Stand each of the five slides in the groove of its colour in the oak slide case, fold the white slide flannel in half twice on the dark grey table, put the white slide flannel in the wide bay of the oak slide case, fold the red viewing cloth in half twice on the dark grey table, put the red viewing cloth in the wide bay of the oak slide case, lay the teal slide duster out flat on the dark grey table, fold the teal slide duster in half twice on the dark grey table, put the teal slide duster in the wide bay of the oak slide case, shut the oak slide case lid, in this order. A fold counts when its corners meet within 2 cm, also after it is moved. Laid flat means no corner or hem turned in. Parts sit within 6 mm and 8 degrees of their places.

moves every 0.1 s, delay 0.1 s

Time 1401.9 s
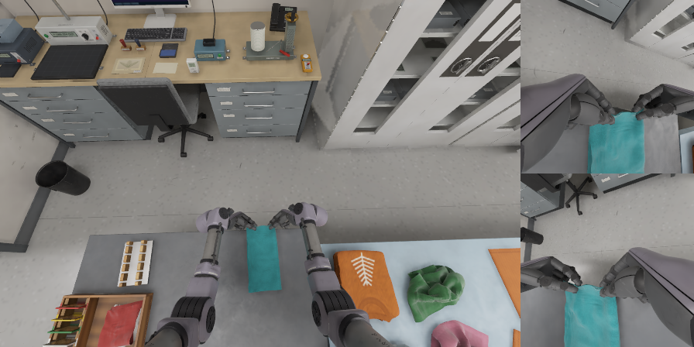C566 R510730286425545451498572569000t514543626i521556627m505555625r489541564l473538557e544653220 L490731285583540461502428430000t514458626i521445627m505443626r489460564l473462559e456653216

Rt502516495i499490497m500494498r500500497l500500498 Lr500500497
Rt502511496i499492497m500496498r500500497l500500498 Ll500500498
Ri499491497r500500497l500500498 Lr500500497l500500498
Rr500501498l500501498 Lt502483495r500499497l500500498
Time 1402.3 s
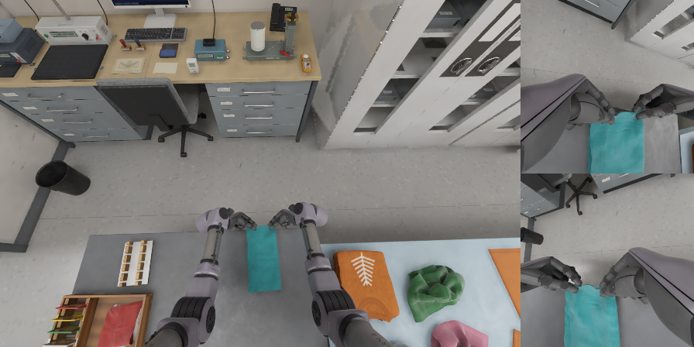C566 R510730286425545451498572569000t514543626i521556627m505555625r489541561l473538555e544653220 L490731285583540461502428430000t514458626i521445627m505443626r489460561l473462556e456653216

Li499509496m500507497l500500498
Lt503482494i499510496r500499498l500499498
Lr500499498l500499498
Lt503482494m500508496l500499498
Lr500499499
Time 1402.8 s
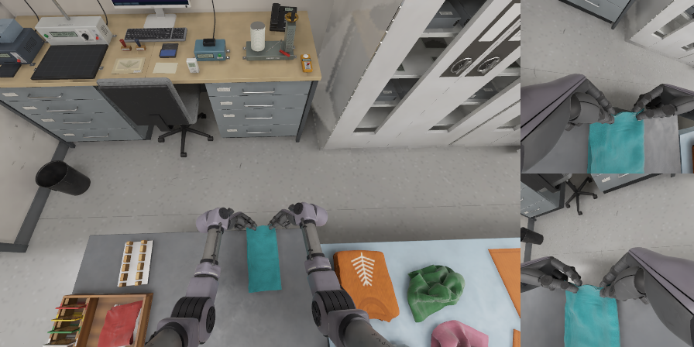C566 R510730286425545451498572569000t514542625i521555627m505555625r488541559l473539553e544653220 L490731285583540461502428430000t514457626i521444626m505443626r488458557l473461553e456653216

Lt503481493r500499499l500499499
Li499511496
L501500499t503480493m500508496l500499499
hold
Lt503479493i499511496m500509496
Lt503482494i499510497m500507497
Lt503485495i499509497
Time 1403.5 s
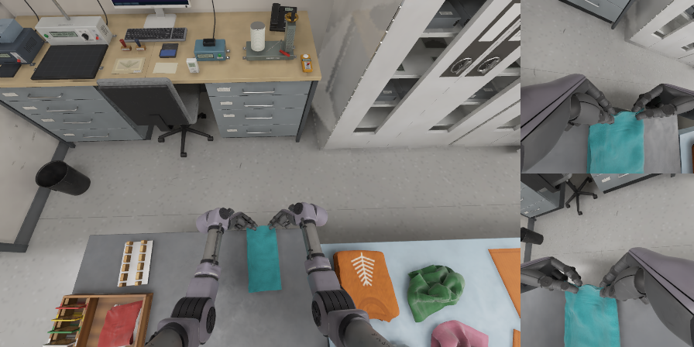C566 R510730286425545451498572569000t514542625i521555627m505555625r488541559l473539553e544653220 L491731285583540461502428430000t513457626i521445626m505443626r488457556l472460551e456653216

L500499499m500506497
R500495499503500500500 L500495498502500499500
R500489497505500501500 L500490497505501499500t502486496i499507497m500505498
R500488495506499501500t502514496m500496498 L500489495506501499500r500500501l500500501
R501488495507499500500t502515496i499491497r500501499l500501499 L501489495507501499500t503485495i499508497m500506497
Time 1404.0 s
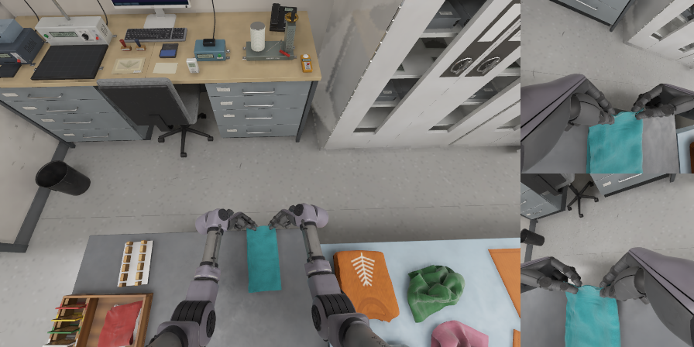C566 R510728286425546453498569572000t514542625i521555627m505554625r488541559l473539553e544654217 L490729285583541462501431428000t513458626i521445626m505443626r488457556l472460551e457653213

R500488495508499500500t502516495m500495498r500501498 L501489494508501499500t503484495i499509497
R500489493507499501500t502516495m500494498r500501498l500501499 L500489493508501499500m500507497
R500490492507499501500i499489496l500500499 L500490493508501499500t503483495r500500499
R501490492509499501500t502517494r500500499l500500499 L500490493508501499500t503483494l500500499
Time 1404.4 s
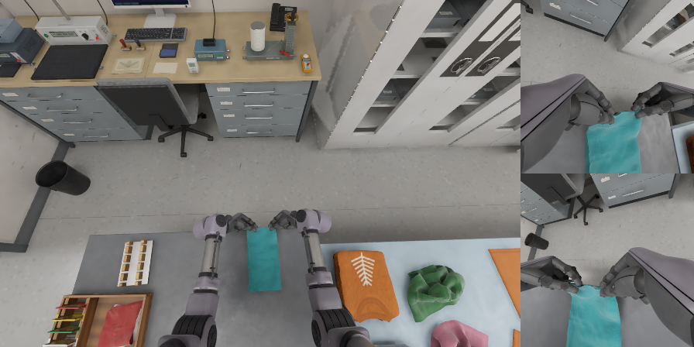C566 R511724283425551457496561579000t514543626i521556627m505555625r488543557l472540552e543654209 L491724282583544466499439420000t513458626i521445626m505443626r488457557l472460551e458654205

R500490492509499501500m500494497 L501491491508502499500t503482494i499510497
R501491490509499501500t502518494i499489496m500493497 L501491490509502498500m500508497
R501491490509499501500 L501492490510502498500t503481494
R501492489509499501500i499488496 L500492489509502499500i499510496
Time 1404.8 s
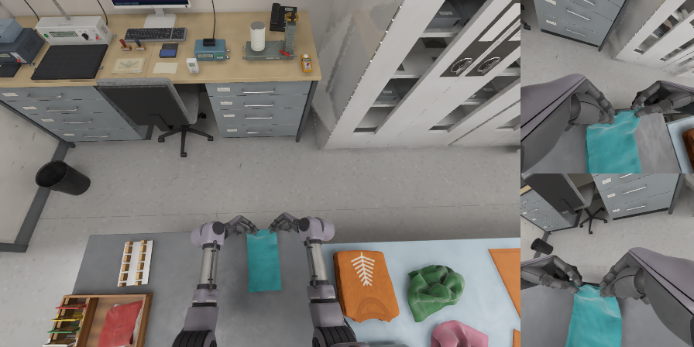C566 R511719280426556463494550586000t514543626i521555627m505554625r488543556l472540551e543654200 L491720279583547470496450413000t513458626i521445627m505443626r488457556l472460551e459654197

R500492488510499501500t503519494 L500492488509502499500t503480493m500508496
R500493489510499501500t503520493m500493496 L501493489509502498500i499511496
R501496493m500492496 L500496493506501499500t503480493m500509496
R501499498 Lt503479493
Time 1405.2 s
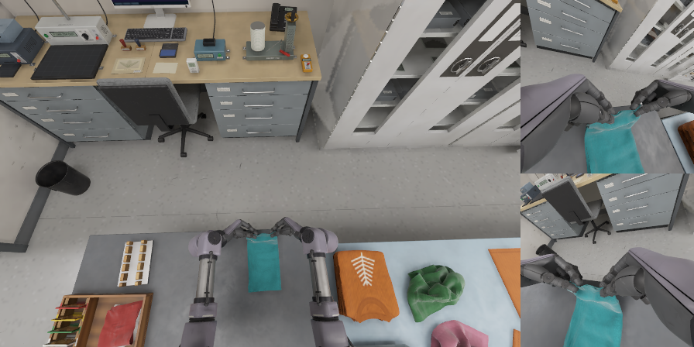C566 R511716275426560470492537593000t514543626i521555627m505555626r488543556l472540551e543653190 L491717274583550474493463407000t514457626i521445626m505443626r488457556l472460551e459653189

Rt503521492i499487495
Lt503478492m500509496
Rt503522492 Li499512495
Lt504478492
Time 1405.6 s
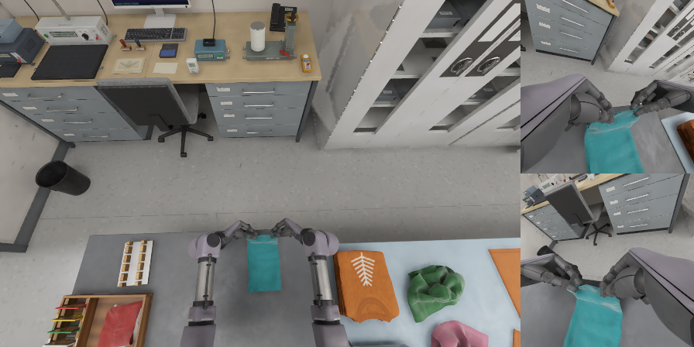C566 R511716275425560471492536593000t514543626i521555627m505554625r488543556l472540551e543653189 L491716274583550475493465407000t514457626i521445627m505443626r488457556l472460551e459653188

Ri499487495m500491496 L500500500t504477491m500510495
R500498497503500501500t503523492i499486495 L500499497502501500500
R500496491507499501500t503524491 L500496491507502499500t504476491i499513495
R501495486509499501500 L501495486510502498500m500510495
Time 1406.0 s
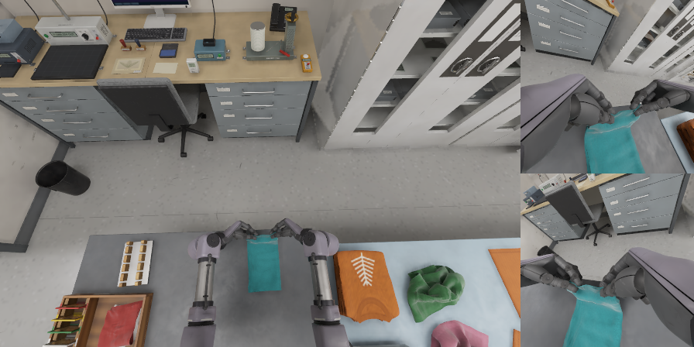C566 R511716275425560472492534594000t514543625i521555627m505554626r488543556l472540551e543653188 L491716273583550475492466406000t514457625i521445626m505443626r488457556l472460551e459653188

R501495485510499501500m500490495 L501495485510502498500t504474490i499514495m500511495
R501495486510499501500t504525490i499485494 L501495486510502499500
R500497486510499501500 L500497486509502499500
R500498484509499502500 L500498485509502499500t504475490m500511495
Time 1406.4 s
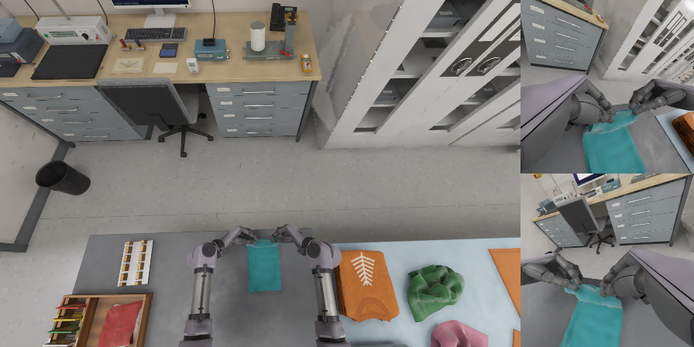C566 R512713269425563479490520597000t514543625i521555627m505554625r488543556l472540551e545651180 L492714268583552480489480403000t514456625i521447626m505444625r488457556l472460551e457652180

R501498485509499502500t504526490 L500499485509502498500t504474490
R502499485508499501500i499485494m500489495 L501499485508502498500
R501500485508499501500t504527489 L500500485508502499500
R501501484508499501500 L501501484508502499500i499513494
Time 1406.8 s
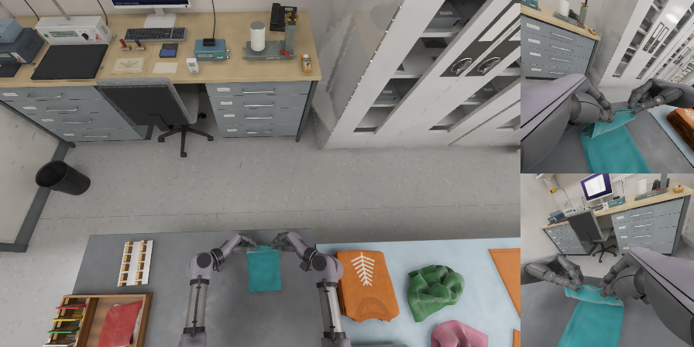C566 R512713263424563486488507599000t514543625i521555627m505554625r488543556l472540551e547648172 L492713262583553484486493401000t514456625i521447626m505443626r488457556l472460551e455650174

R501502484508499501500 L501502484508501499500
R501503485507500502500 L500503485507500499500
R501504485507500502500 L500504485507500499500i499513495
R501504486507499501500 L501504485507500500500
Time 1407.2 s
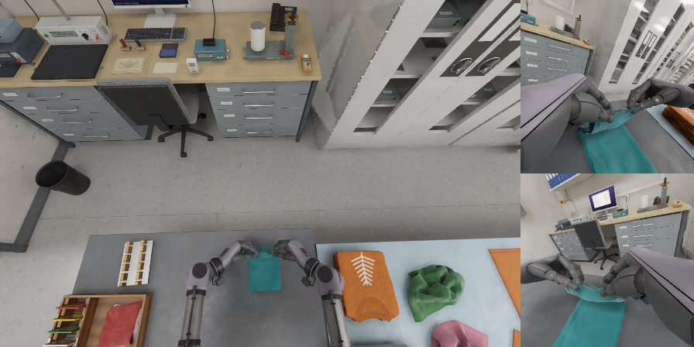C566 R512714256423563493487495599000t514544625i521555627m505554626r488543556l472540551e551646165 L492714255584554489484505401000t514455625i521446626m505443626r488457556l472460551e453648168

R501505485507499501500 L501504485507500500500
R501505486506499501500 L500505485506500499500
R501506486506499501500 L500506486506500499500
R501506487506499501500 L500506486506500500500
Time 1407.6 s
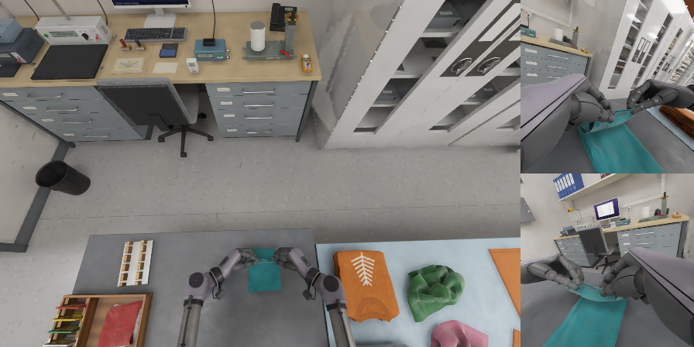C566 R513716250422563499486485598000t514544625i521555627m505554626r488543556l472540551e555644161 L492716249584554495484515402000t514456625i521447626m505443626r488457556l472460551e450647164

R501506486505499501500 L501506487505500500500
R500506487505499501500 L501506487505500500500
R501506487505499501500 L500506487505500500500
R501505488505499501500 L500506488505500500500
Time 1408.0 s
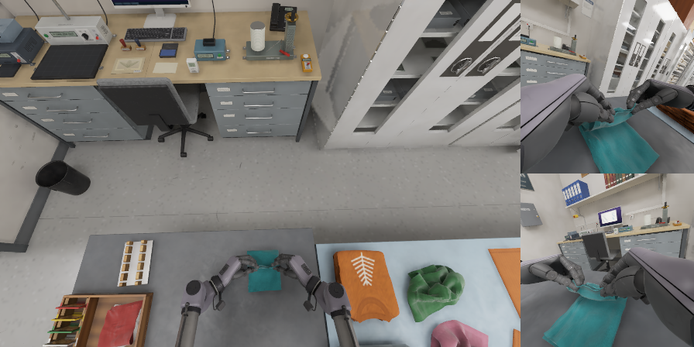C566 R513718245421562503485477596000t514544625i521555627m505554626r488543556l472540551e559643160 L493719243584554499484523404000t514456625i521447626m505443626r488457556l472460551e448646161

R501505489505500501500 L501505489505500500500
R500505490504500501500 L501505489505500500500
R500505491504499501500 L500505490505500500500
R500505491504499501500 L499505491504500499500
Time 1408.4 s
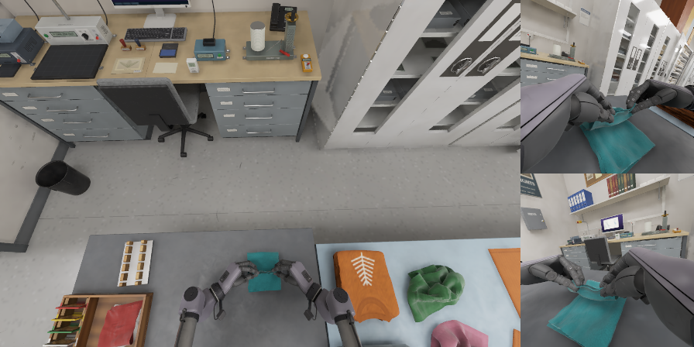C566 R513720240421560507485470594000t514544625i521555627m505554626r488543556l472540551e562642159 L493721238584554504484531406000t513456625i521447626m505443626r488457556l472460551e446645160

R501505492504499501500 L500504492504500499500
R501504493504499501500 L500504492503500499500
R501503494503500501500 L500504493503500499500
R500503494502500501500 L500503495503500500500
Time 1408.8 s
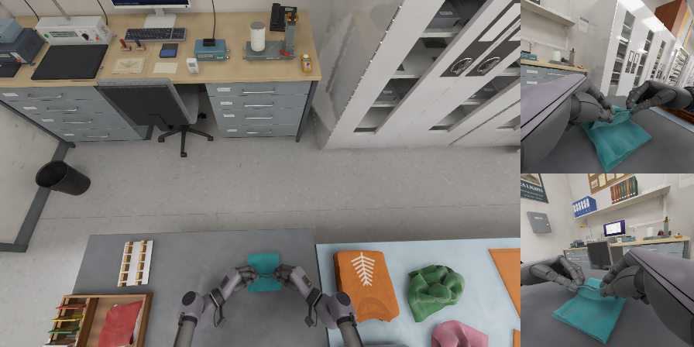C566 R513722236420559510484464592000t514544625i521555627m505554626r488543556l472540551e564642160 L493723234584553507485536408000t513456625i521447626m505443626r488457556l472460551e444645160

R500502494502499501500 L500502495502500500500
R501502496502499500500 L500502495502500500500
R500503497502500500500 L500502496
R500502497 L500501498501500499500
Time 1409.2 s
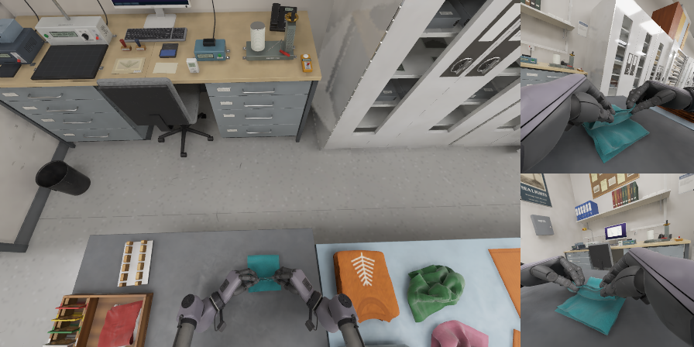C566 R514723234419558511484461591000t514544625i521555627m505554626r488543556l472540551e565643160 L493724232584553509485540409000t513456625i521447626m505443626r488457556l472460551e443645160

L500500499
hold
hold
R500501499 L500501499
R500501498 L500501497501500501500
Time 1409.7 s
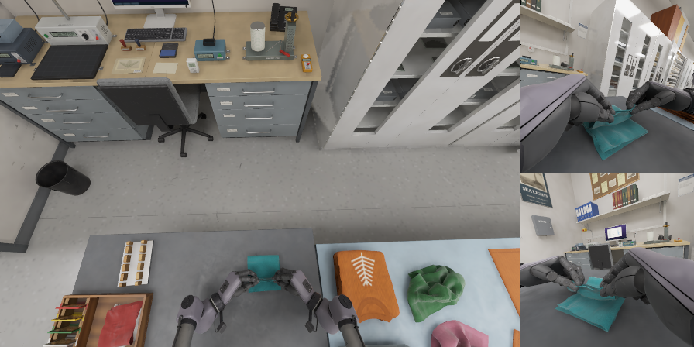C566 R514724233419557512484460590000t514544625i521555627m505554626r488543556l472540551e565643161 L493724232585552510485541410000t513456625i521447626m505443626r488457556l472460551e443645160

R500501497501500500500 L500501496
R500501496 L500501496
R500501495 L500501496
R500501495 L500501495
